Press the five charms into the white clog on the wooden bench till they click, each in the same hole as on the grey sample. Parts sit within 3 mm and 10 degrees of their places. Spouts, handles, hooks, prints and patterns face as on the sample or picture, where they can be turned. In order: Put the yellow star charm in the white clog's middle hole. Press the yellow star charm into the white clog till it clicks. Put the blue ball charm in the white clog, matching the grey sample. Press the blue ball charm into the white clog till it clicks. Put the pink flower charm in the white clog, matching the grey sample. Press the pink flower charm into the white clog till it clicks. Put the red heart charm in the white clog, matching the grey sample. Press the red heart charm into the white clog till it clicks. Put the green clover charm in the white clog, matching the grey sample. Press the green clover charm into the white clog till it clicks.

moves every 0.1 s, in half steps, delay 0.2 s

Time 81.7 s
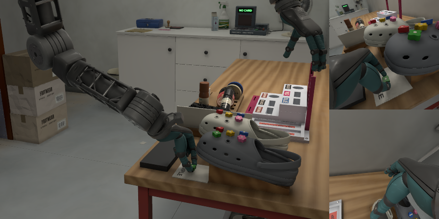C518 R598547503505599514551510414096t515488623i521606624m504606625r487607622e599432460 L522612477534593489459504409007t515469624i515438625m506456574r490460566e425541511

Lt500495498i501505498m500500497r500500497
hold
Lt500493499i501506499m500500497r500500497
Lm500500497r500500497
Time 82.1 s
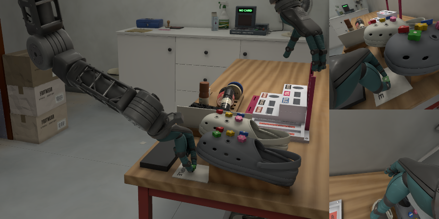C518 R598547503505599514551510414096t515488623i521606624m504606625r487607622e599432460 L522612477534593489459504409006t515469624i516440625m506456574r490459565e425541511

Lt501494499m500500497
Lm500500497r500499498
L500498500
L498488501
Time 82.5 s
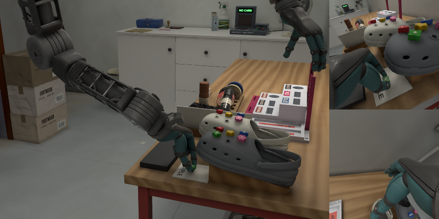C518 R598547503505599514551510414096t515488623i521606624m504606625r487607622e599432460 L522612477534593489459504409005t515468624i516439626m507456569r490459561e425541511

L497474502500502500500
L492450503501510502500e490492530
L490432507505518504500m500500499r500500499e486486545
L494420512507528502500e486480558
